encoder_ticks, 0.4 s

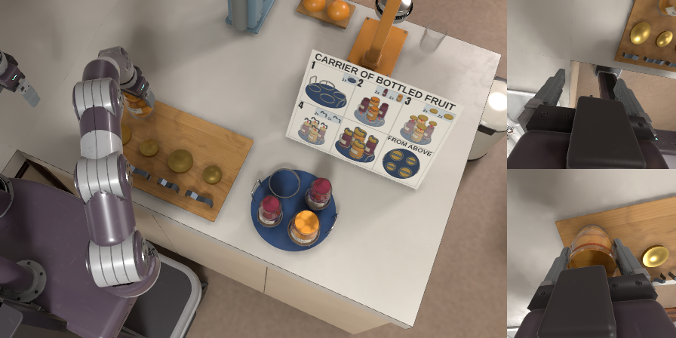R joints -33 63 12 62 -6 38 38, 519 99 1015, 12 1 -99, 0 -100 -1, 80. L joints 23 4 22 119 0 34 -23, 333 306 1183, 0 0 -100, 0 -100 0, 94. Torso joints 905. Base. Camera -11 -515 2330, 33 15 -93, 41 -91 0
1667,2760,2184,2749,1983,2479,2481,80,2310,2096,2304,3406,2048,2434,1786,94,905,0,0,2048

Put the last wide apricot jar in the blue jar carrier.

1774,2611,2265,2924,1984,2370,2380,70,2311,2097,2304,3406,2049,2433,1784,94,905,0,0,2048
